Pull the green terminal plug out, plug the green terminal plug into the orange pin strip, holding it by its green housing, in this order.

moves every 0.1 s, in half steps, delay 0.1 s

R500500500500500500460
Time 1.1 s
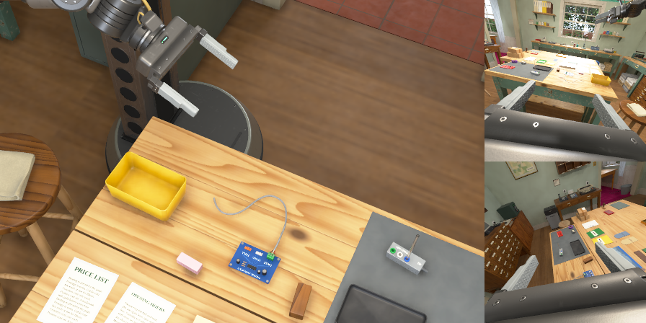C557 R485736441579537451445505417110e368710478 L565785560471514405405510531110e559802675

R508514491500504500460
R523536478501512501460
R539564463502518504460
R551584449503524506460
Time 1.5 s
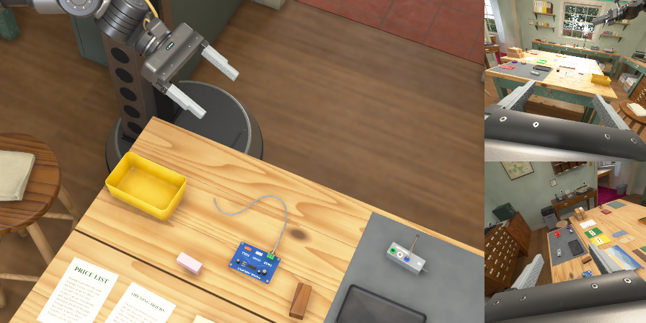C557 R487740438576538447441505419080e371711474 L565785560471514405405510531110e559802675

R548582452503526506460
R538568464502522504461e591574426
R527554476500518503500e590626430
R520548478501518501500 L497498503
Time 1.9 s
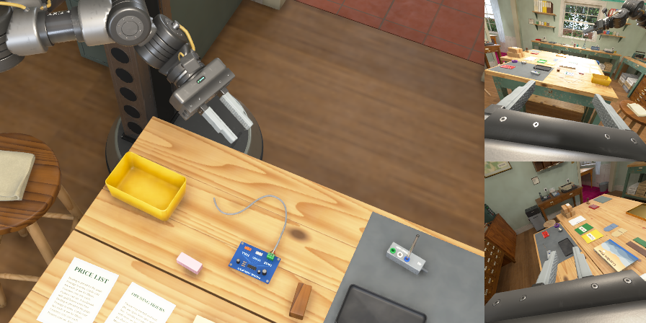C557 R497755430566541437429504429022e388721458 L565786560471514405405510531110e559802675

R519546476501518501500e601644456
R520546478503516503500e578572476
R520540483502514504500e556510486
R519536488500514503500e546486488
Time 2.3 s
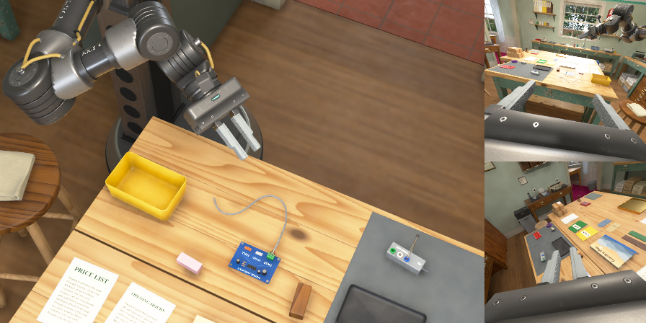C557 R501765426558543431422505437019e405745450 L565786560471514405405510531110e559803675

R516536488501514501500e543482491
R516540488503514503500e546478488
R515542486503514503500e546468491
R515540489503514503500e551458492
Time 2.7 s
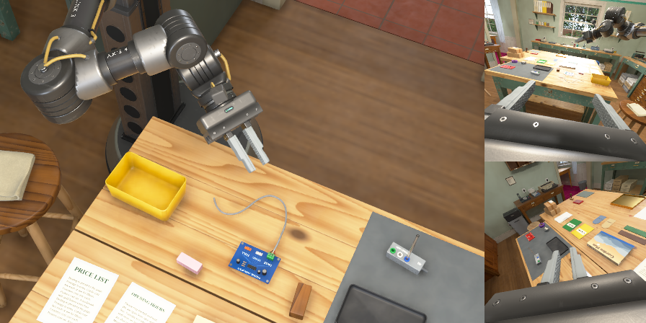C557 R505772423551545426417504445019e414742447 L565785560471514405405510531110e559803675

R512540489503516503500e558456496
R514538491502514504500e566454492
R514540491502514504500e566460498
R515548489503518503500e589450502
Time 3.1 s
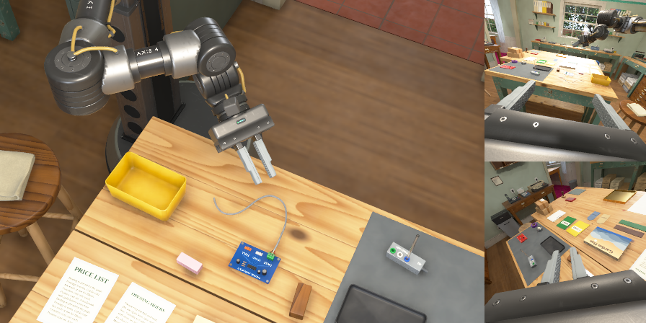C557 R508780421542546422411503454019e425734446 L565785560471514405405510531110e559802675

R516562488504524504500e617440511
R518568486504528504500e636448520
R519576488506532505500e647468531
R519586490507538504500e655496540
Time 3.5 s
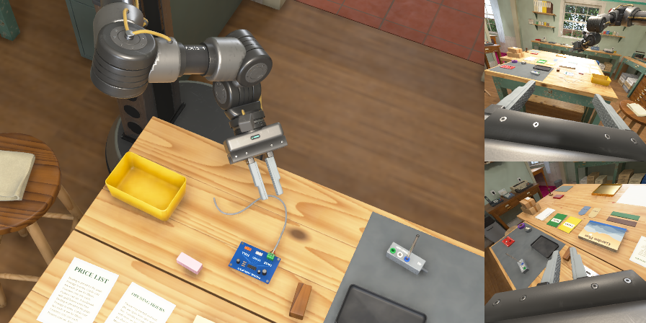C557 R511792418529549418405503469019e446724447 L565785560471514405405510531110e559803675

R518592492509542505500e643518545
R512594495510542504500e618542542
R507590498509542502500e594554539
R503584500510542501500
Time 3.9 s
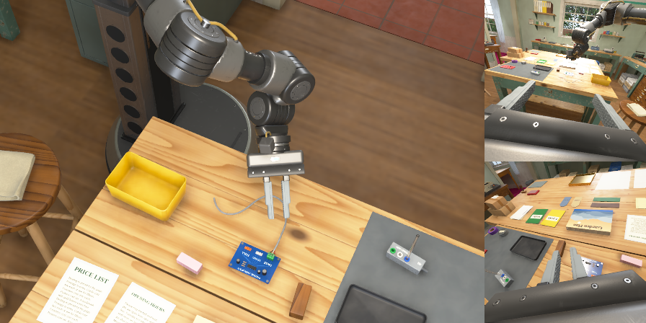C557 R514809416504554416400502496019e474726455 L565785560471514405405510531110e559803675

R497578500510542501500
R494574497510542501500
R493566496508538500500
R491556495508534500500
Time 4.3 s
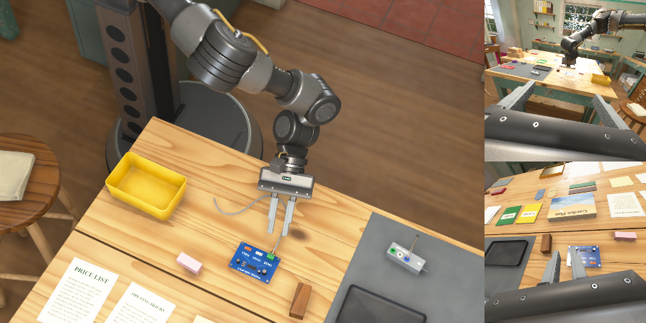C557 R514825416480559422403501526019e487739462 L565785560471514405405510531110e559802675

R490542493507528498500
R491532495504520498500
R493520496501514499500
R497510497501508499500
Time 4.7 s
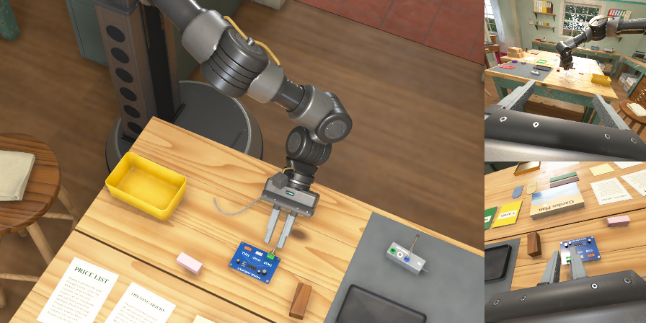C557 R512833415467562429409500543019e492749467 L565785560471514405405510531110e559802675

R499504499
hold
hold
hold
hold
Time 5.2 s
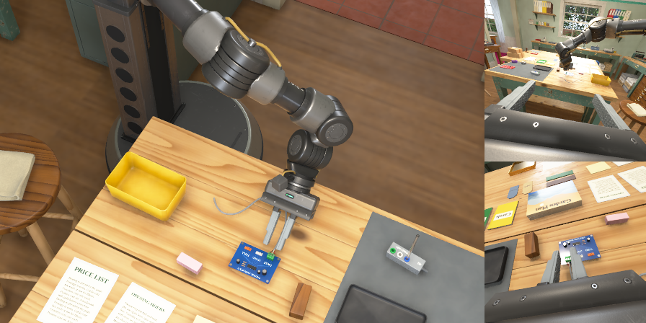C557 R512834414465563430411500545019e493750467 L565785560471514405405510531110e559802675

R497508494
R495520490
R494528489
R495532490501500501500
R495530493
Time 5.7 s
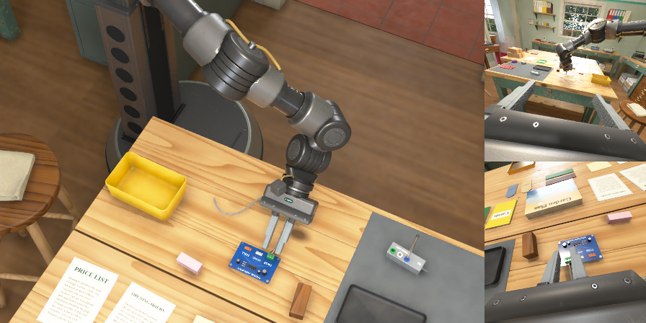C557 R511837413465563430411500545019e493753468 L565785560471514405405510531110e559802675

R498526496
R499520499
R499514499
R497510500
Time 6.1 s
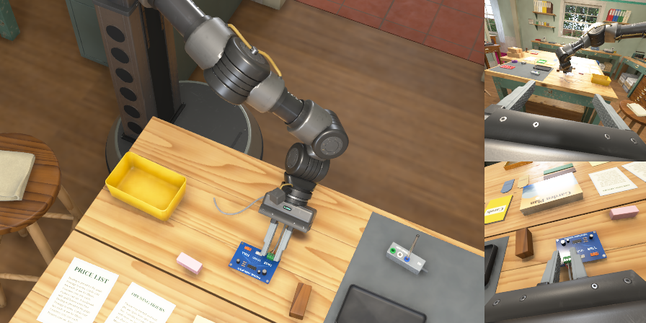C557 R511843412465563431411499545019e494757469 L565785560471514405405510531110e559802675

R500506500
hold
hold
hold
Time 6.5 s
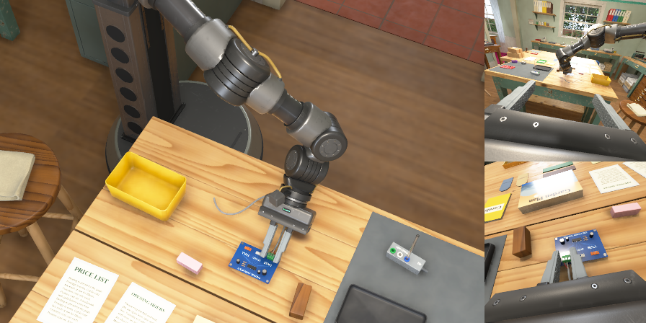C557 R511844412465563431411499545019e494759470 L565785560471514405405510531110e559802675

R499500501500500500481
hold
hold
hold
hold
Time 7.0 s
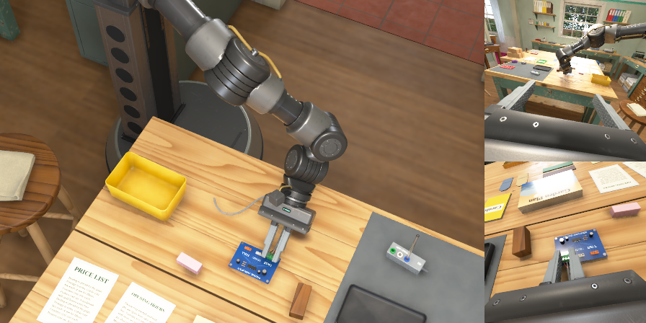C557 R511844412465563431411499545015e494759470 L565785560471514405405510531110e559802675

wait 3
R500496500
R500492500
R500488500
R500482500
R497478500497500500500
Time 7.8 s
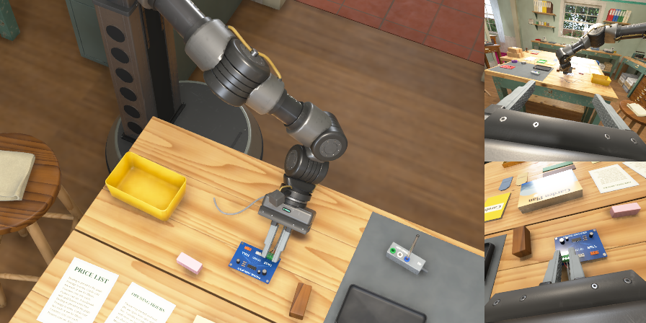C557 R511844412465564431411499545014e493758469 L565786560471514405405510531110e559802675

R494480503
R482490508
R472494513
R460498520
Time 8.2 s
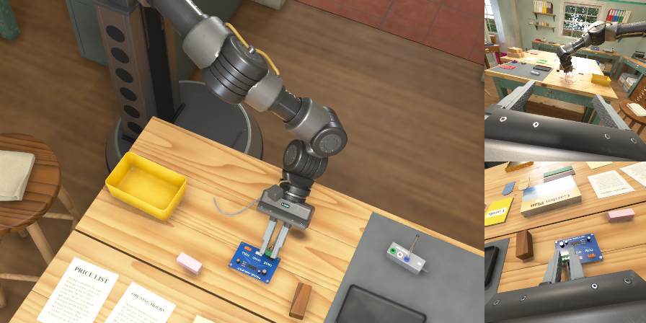C557 R509840413465563430411500545015e492755467 L565785560471514405405510531110e559802675

R453500525
R457502523e475486480
R468502514
R482506508
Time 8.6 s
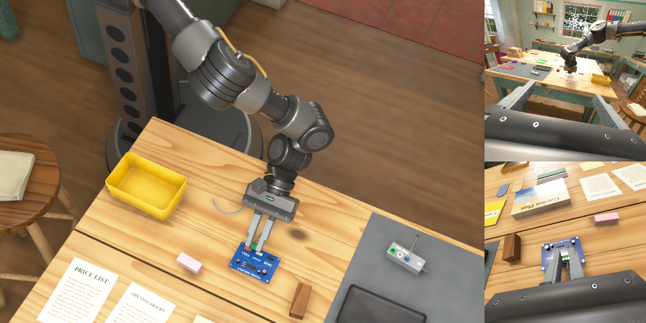C557 R501840417465563430410500544014e486752463 L565785560471514405405510531110e559802675

R490508505
hold
R499502501
hold
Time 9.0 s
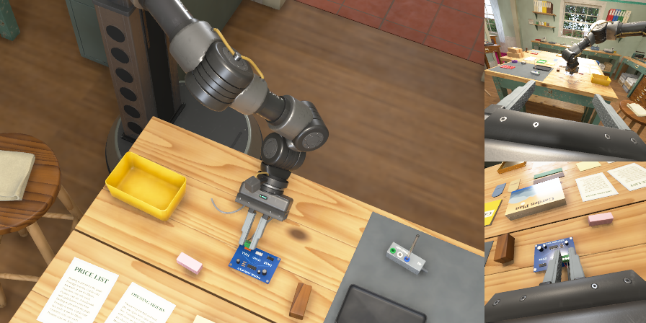C557 R499841418465563431411499545014e485752462 L565785560471514405405510531110e559803675

hold
hold
R500498500504500498500
R500496500508500497500
R500496500510500495500
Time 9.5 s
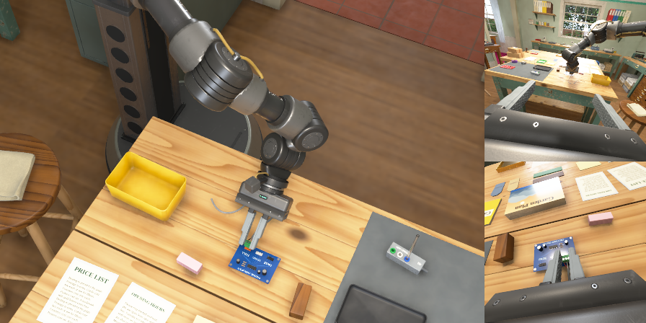C557 R499841418465564432411499545014e485752462 L565786560471514405405510531110e559803675

R500498500510500495500
R500500500
hold
R500502500
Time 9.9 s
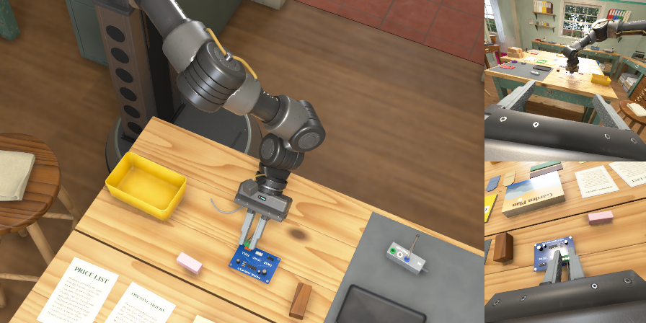C557 R499841418467568435411499545014e482750459 L565785560471514405405510531110e559803675

R500502500
hold
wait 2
R500502500
R501502499
